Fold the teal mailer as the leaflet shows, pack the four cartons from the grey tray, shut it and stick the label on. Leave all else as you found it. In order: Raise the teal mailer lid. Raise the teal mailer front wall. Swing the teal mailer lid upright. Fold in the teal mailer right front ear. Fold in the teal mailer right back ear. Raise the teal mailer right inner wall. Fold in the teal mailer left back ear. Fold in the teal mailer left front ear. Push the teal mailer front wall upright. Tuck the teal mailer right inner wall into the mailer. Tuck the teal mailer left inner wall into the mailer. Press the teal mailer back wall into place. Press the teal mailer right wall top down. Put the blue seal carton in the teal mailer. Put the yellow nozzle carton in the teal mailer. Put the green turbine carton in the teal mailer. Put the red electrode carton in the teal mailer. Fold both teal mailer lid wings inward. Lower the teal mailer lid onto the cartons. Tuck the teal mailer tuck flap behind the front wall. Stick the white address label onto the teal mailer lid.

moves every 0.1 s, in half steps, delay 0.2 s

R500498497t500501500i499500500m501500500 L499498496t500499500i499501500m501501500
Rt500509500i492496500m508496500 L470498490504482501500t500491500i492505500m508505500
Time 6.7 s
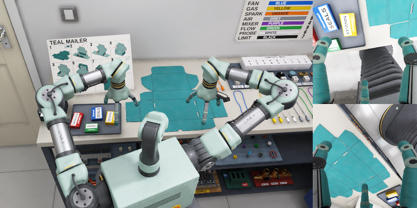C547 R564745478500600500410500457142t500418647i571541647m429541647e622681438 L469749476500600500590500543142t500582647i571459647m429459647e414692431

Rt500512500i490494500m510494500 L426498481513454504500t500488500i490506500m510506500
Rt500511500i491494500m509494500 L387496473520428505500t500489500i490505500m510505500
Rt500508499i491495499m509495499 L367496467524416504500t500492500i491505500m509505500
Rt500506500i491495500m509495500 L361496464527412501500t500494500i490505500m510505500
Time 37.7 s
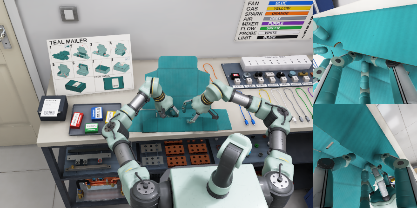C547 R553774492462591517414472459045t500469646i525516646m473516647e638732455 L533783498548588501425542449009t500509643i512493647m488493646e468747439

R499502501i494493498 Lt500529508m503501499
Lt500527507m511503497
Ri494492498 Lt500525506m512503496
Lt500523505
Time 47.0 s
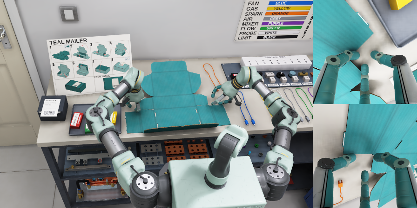C547 R592780524452587509413451508045t500470646i526515646m473516647e650736456 L484783512498599516400497509028t500523647i518489646m481489646e452727441

R508498446500504500500 L508500457i504499502
R508498446 L505500458499502499500
R507498448 L505500458499504499500
R507498450500502500500 L505500460
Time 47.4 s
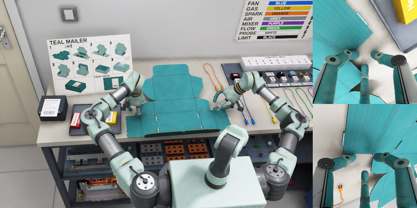C547 R594780515452587510413451510044t500470646i526515646m473516647e658738451 L485783505498599516401497511029t500523647i519489646m481489646e447727437

R504498456 L505500463
R504498465 L503500469
L501500479i505499502
hold
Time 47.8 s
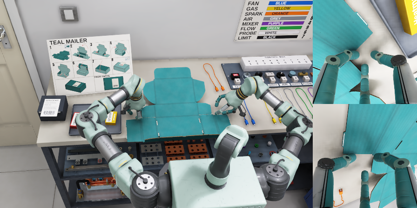C547 R595781508453587511413452511044t500470646i526515646m473516647e664739446 L486783499499599516401497513029t500523647i519489646m481489646e443728435

R500498494 Li505498502
Rt500499501 L500500497
hold
Rt500498501
R499494501t500488500i508504500m493504500 L500498500t500499500i501499501m501501500
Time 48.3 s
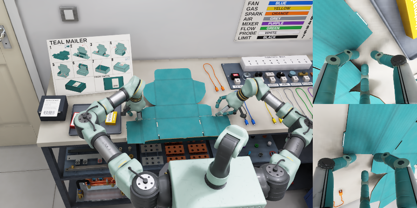C547 R595780506453587511413452511044t500471647i526515646m473516647e666739445 L486783498499599515401497513029t500523647i519489647m481489646e442728433

R499490510t500477500i515509500m486508500 L500492506
R504468521503498503500t500466498i521512500m480512500 L501464504500502500500i500500501
R512440534509492503500t500462497i520512500m480511500 L508420497501504499500
R512426542521480507500t500467496 L522404486504506493500i498501499
R502434544537464511500t500490499i507504500 L539424477506510489500
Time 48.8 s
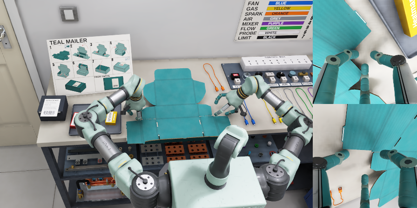C547 R595778508452587511413451510083t500447646i542524647m458524647e665738446 L486780498499599515401497513028t500522647i520489648m482490646e443727434

R492454540551454514500t500508502 L551460471506514483500
R486472540560450514500t500514503 L555486473507516482500
R485480541564450512500t500511502 L556500474508516480500
R483484540565450511500 L558504475510516479500
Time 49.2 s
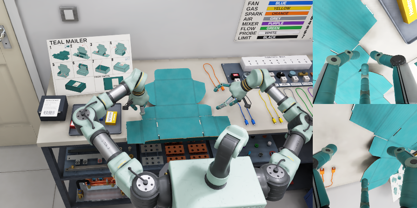C547 R595768515444581518417447482108t500432645i551530647m448529647e664735447 L493769495507598518402503519027t500522647i518490647m482490646e442721433

R483484537568454508500 L558504475510516479500
R483484537569456506500 L559504474510514479500
R483484537571458505500 L558504475511514480500
R482484538572460504500 L558504475511514480500
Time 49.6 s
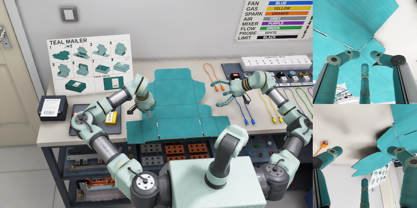C547 R592765523433569529431457441104t500440646i552530647m448529647e664739446 L503770491520596522405513529027t500522647i518490647m482490646e440727432

R482486538574464502500 L556504474511516480500
R482486538575466501500 L558504473511516480500
R482486538578470501500 L558504473513516482500
R482484538579472499500 L559504474513514482500
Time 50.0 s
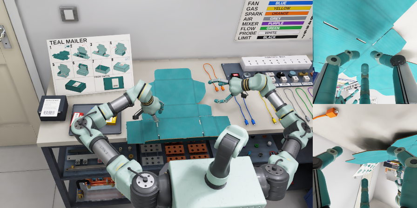C547 R589763530424554537449487415103t500440646i552530647m448529647e663745445 L513771488532591526410522538027t500522647i518490647m482490646e440733431

R482486538579476496500 L558504475513514482500
R483486540579480496500 L558506475514514480500
R486488531565486497500 L549504478513512484500
R490492518542492497500
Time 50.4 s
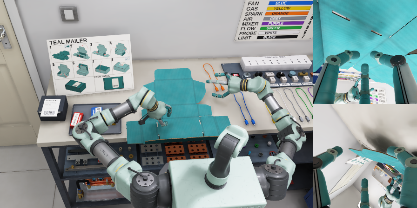C547 R586760537418536545463527411103t500440646i552530647m448529647e659752446 L523771484544585529416528547027t500522647i518490647m482490646e440739430

hold
hold
R500496497501500501500
L500498497
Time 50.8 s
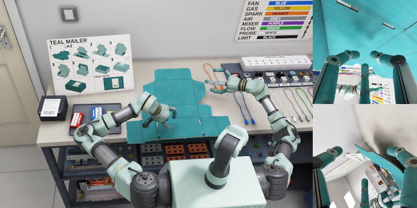C547 R585759541416526548469548418103t500440646i552530647m448529647e655757447 L528772482550581530420530551027t500522647i518490647m482490646e441744430

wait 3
R497496497 L499498499
hold
R496496496
hold
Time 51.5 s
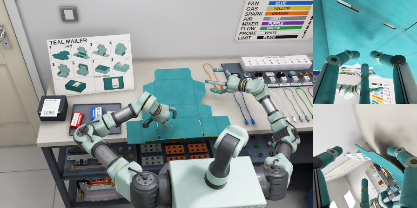C547 R585759541416526548468548418103t500440646i552530647m448529647e655757446 L529772482550581530420530551027t500522647i518490647m482490646e441744430

hold
hold
B499500500
B492501501
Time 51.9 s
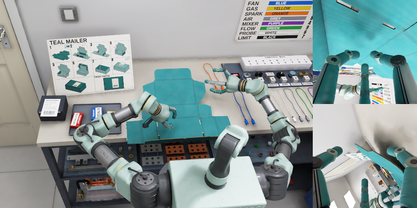C547 R584759540416526548468548418103t500440646i552530647m448529647e655757446 L528772482550581530420530551027t500522647i518490647m482490646e441744430

R500496497 B482501503
L498494490501500499500 B478501503
B485501502
hold
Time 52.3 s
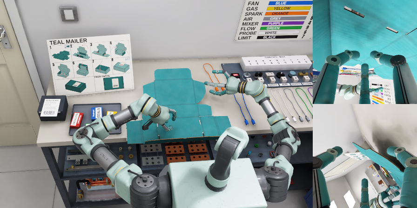C547 R584759537416526547469548418103t500440646i552530647m448529647e655757443 L528773477550581530419530551027t500522647i518490647m482490646e441744426

L499506513
hold
hold
hold
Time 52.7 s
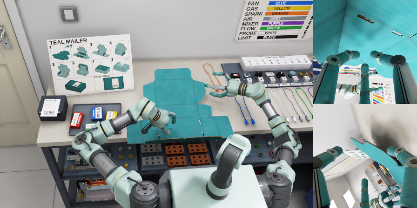C547 R583759534416526547469548418103t500440646i552530647m448529647e654757440 L528773475550581531419531551027t500522647i518490647m482490646e441744421

hold
hold
hold
hold
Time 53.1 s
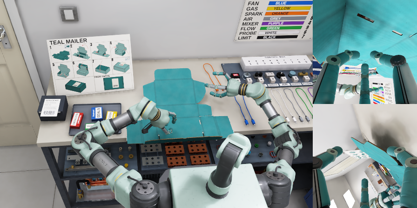C547 R584758533416526547469548418103t500440646i552530647m448529647e655757440 L528772474550581531419530551027t500522647i518490647m482490646e440744421

hold
hold
hold
R489520503 L510520498500502500500
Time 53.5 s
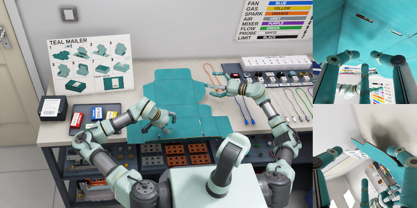C547 R583759534416526547469548418103t500440646i552530647m448529647e654757440 L528772474550581531419530551027t500522647i518490647m482490646e441744421

R476542510500502500500 L518540501
R463546512 L521550501
R458534509 L516542501501502501500
R458516503 L507530499
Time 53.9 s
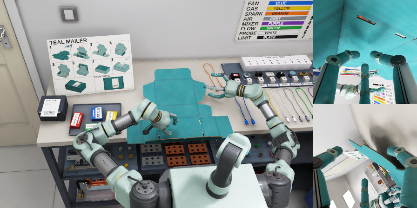C547 R581763535416526548468548418103t500440646i552530647m448529647e653758440 L530776475550581530420530552027t500522647i518490647m482490646e442746422

R455506500 L503522497
R458502500 L500520497500500500500
R455500500 L500520497
R456502502 L501526496
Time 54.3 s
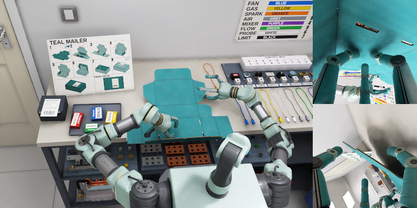C547 R574767536416526548468548418103t500440646i552530647m448529647e648761442 L531781475550581531420529552026t500521646i518490647m482490646e443750422

R458500500504500499500 L503530494
R463494486518492493500 Lt500504502i502501501
R470486468535484487500 L504528493t500506503i503502501
R474482455549476484500
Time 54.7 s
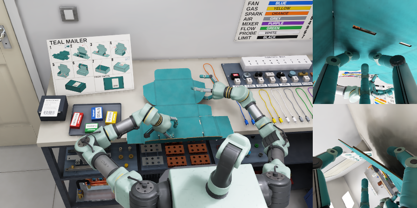C547 R567767536416525548469549419103t500440646i552530647m448529647e644762444 L530782476550580532420528553023t500517644i516488646m482490646e443751421

R477478449556474483500 Lt500508504i505503502
R480478446558474484500 Lt500509504
R483474444556472485500 Lt500510505i506504502
R485474435555466490500 Lt500511505i507504502
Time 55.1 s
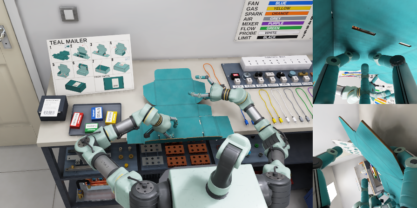C547 R562764529412521543484572433103t500440646i552530647m448529647e644764442 L530782476550580532420528553023t500517644i515488646m482490646e443751421

R491470427551460494500
R501464419548456497500 Lt500512505i508504502
R509462416544452498500 Lt500513505i509505502
R518464419544450501500 Lt500514506
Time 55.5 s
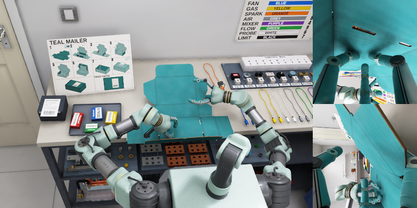C547 R560760518406515531500590457104t500440646i552530647m448529647e647766440 L530782476550580532420528553023t500517645i516488646m482490646e443751421

R522472426544450504500 Lt500514506i510505502
R523478433545452502500i499499500 Lt500515506
R523482439545454500500i499498500 Lt500515506i510504503
R522486443548456494500 Lt500516506i511504503
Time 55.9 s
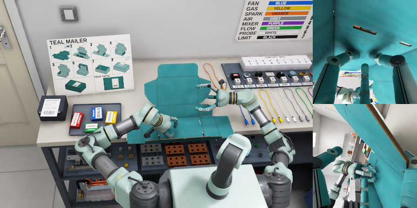C547 R563755504401510508509598482104t500440646i552531647m448530647e650766438 L530782475550580533420528553023t500518645i516489646m482490646e443751421

R519490446549456490500 Lt500517506
R516492443551460483500i499498500 Lt500517506i512504503
R515490442549466476500i498498500 Lt500517506i512503503
R515488439551470471500 Lt500518506i513503503
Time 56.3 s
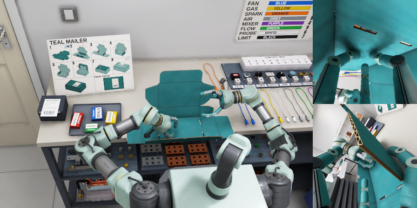C547 R566753494402514486513598512104t500440646i553530646m448530647e651762440 L531782475550580533420528553023t500519645i516490646m482490646e443751421

R515488436549470467500
R516490432548470466500 Lt500519506i514503503
R516494426548472466500 Li514502503
R518502428545472468500 Li515502503
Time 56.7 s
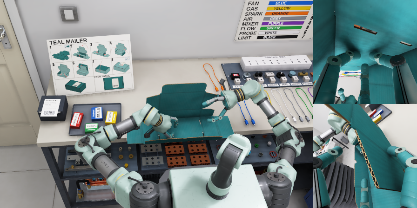C547 R569752483410536476523587543104t500440646i552530646m448530647e656754440 L531782475550580533420528553023t500519646i516490646m482490646e443751421

R518508433539474471500
R512508453525480480500
Ri497498501 Li516501503
hold
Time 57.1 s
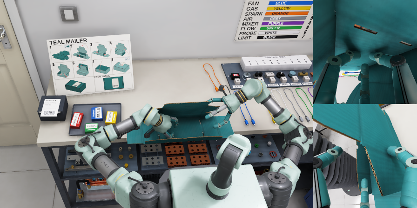C547 R572753471422557475529568567104t500440646i552530646m448530647e662746439 L531782475550580533420528553024t500519646i517491646m482490646e443751421

hold
Li516500503
Ri495497500 Li517500503
Ri494497500 L500498500500500500500
Li517500504
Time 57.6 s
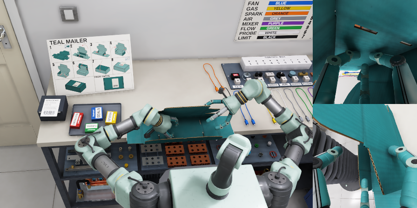C547 R573753470424560475529565570105t500440646i554531647m448530647e663744439 L531782475550580533420528552024t500519646i517491646m482490646e443751421

Ri494496501 L499500501i516499504
Ri493497501 Lt500514503
Lt500511502
Lt500509501i511498503
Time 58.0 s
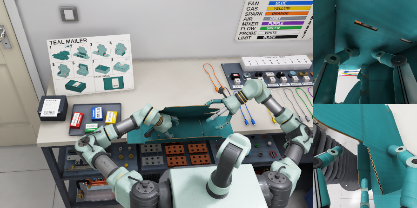C547 R573754470424560475529565570105t500440646i554530646m448530647e663744439 L531780476550580534420528553031t500526649i523492647m482490646e443750421

Ri493498501 L499498499500500500500t500507501i510497503
Lt500505501i509497503
Ri493498500 Lt500503501i508497503
Ri494499500 Lt500499500i506497502
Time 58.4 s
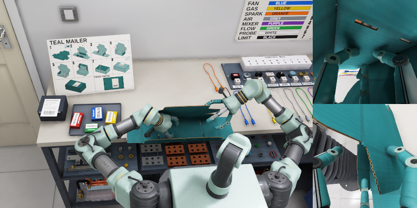C547 R573753470424560475529565570103t500440646i552529647m448530647e663744439 L531780475550580534420528553035t500530649i524492647m482490646e443750421

Ri495500500 L500498497500500500500t500497499i505497502
Lt500494498i503497501
Ri497501500 Lt500492498i502497501
Ri498501500 Li501497501
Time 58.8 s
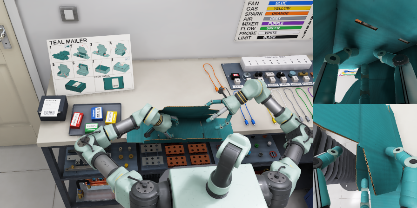C547 R573753470424560475529565570101t500440646i549528647m448530647e663744439 L531780475550580534420528553035t500529649i524491648m482490646e443750421

Ri499502500 Lt500496499i499497500
R496496516490506507500t500509500i499500500m507496500 Lt500500499i500497500m499499500
R489492545475516520500t500513500i500499500m510495500 Li499498499
R485492572458526531500i501499500m510495500 Li497501499
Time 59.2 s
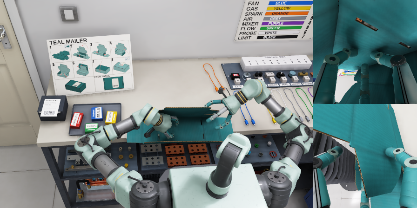C547 R573754470424560474529566570101t500440646i548529647m448529647e663744439 L531780475550580534420528553031t500522647i524488648m482490646e443750421

R484496588447532537500t500507500m510494500 Li496502498
R487502591440536539500t500506500m510494500 Li497502499
R491508589434538539500t500511500m510494500
R495510585434542533500t500511500m511494500
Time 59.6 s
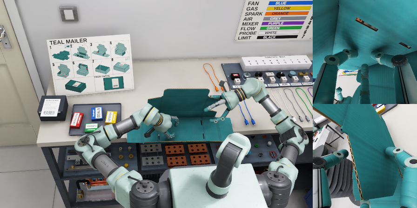C547 R570752482412540474524584548084t500453646i549528647m460523647e659749440 L531780475550580534420528553030t500523646i521488647m481489646e443750421

R496510581434550525500t500512500m509495500
R495508579437556516500t500505500m505497500
R494510581438560512500t500505500m503498500
R502510578445556510500t500508498i487493499m511494496
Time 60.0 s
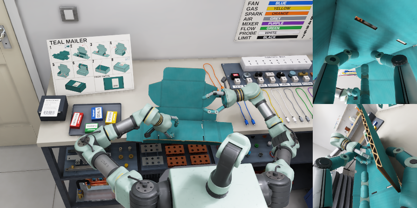C547 R569754497402515488515599507066t500467647i549528647m472516647e653758441 L531780475550580534420528553030t500523646i520488647m481489646e443750421

R518512571455548506500t500520493i470483495m525485488
R542510555469536503500t500500501i498499500m499501500 L500490500489496503500
R568504539483522500500t500496501i498499500m495503502 L506478500477488506500
R584502523483512497500t500489504i495497502m486508506 L511474503466476509500
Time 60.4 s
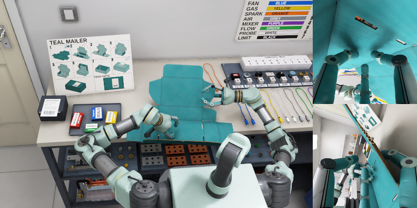C547 R570756511402511514507596473032t500480643i532519645m487507641e652763438 L531780475550580534420528553030t500523646i520488647m481489646e443750421

R585502513474508495500 L516482507456462516500
R571504508457510489500 L514492514451452522500
R547508501439512485500 L514500520449446526500
R525512497425516482500 L511504520451442530500
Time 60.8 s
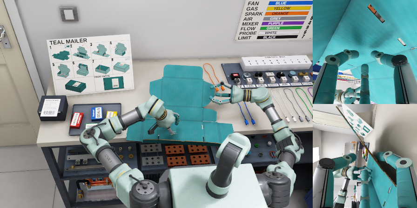C547 R583757515403514520505592461045t500470647i529516647m475514646e657761436 L532777476541588524411532534030t500523646i520489647m481489646e448744427

R514512494419522482500 L511506520454440533500
R507512493418526481500 L510504515463450529500
R507512493419530480500 L506500508479468519500
R504514493419534480500
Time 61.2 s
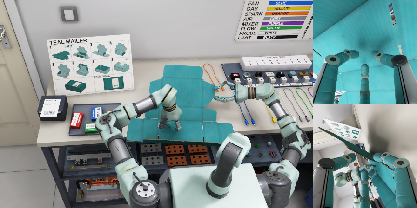C547 R589760515407532520507567426044t500470647i526515647m474515647e662753437 L534779479519598507402520495030t500523646i520489647m481489646e462735438

R503514491422538479500
R503514491423542478500
R504514493426546478500
R504514493429550478500
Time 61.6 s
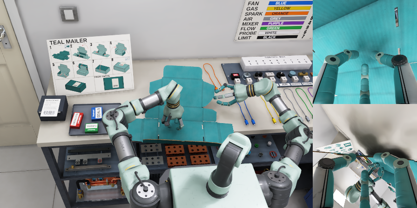C547 R590763515415550518495526404044t500470647i526515647m474515647e663746438 L534779480513599502402513484030t500523646i520489647m481489646e468732441

R503514494432552478500
R501514493433556477500
R503514494436558477500
R503514494439562477500
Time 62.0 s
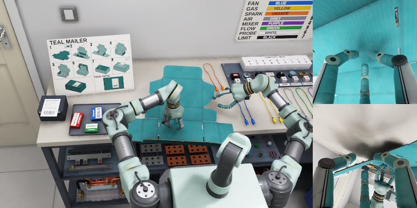C547 R591767514428567516468488406044t500470647i526515647m474515647e662739440 L534779480513599502402513484030t500523646i520489647m481489646e468732441

R503514494442564476500
R501514493446566475500
R501514493449570475500
R501514493453572474500
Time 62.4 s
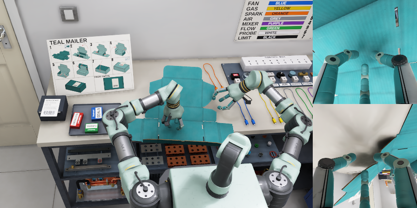C547 R592770513442581512436465432044t500470647i526515647m474515647e659733444 L534779480513599502402513484030t500523646i520489647m481489646e468732441

R503516494457574472500
R503514494460574472500
R501516493464576471500
R501512493471564475500
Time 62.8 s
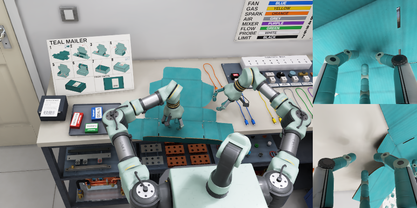C547 R593774512460591509411463474044t500470647i526515647m474515647e654728447 L534779480513599502402513484030t500523646i520489647m481489646e468732441

R501506496483542483500
hold
R500498497
hold
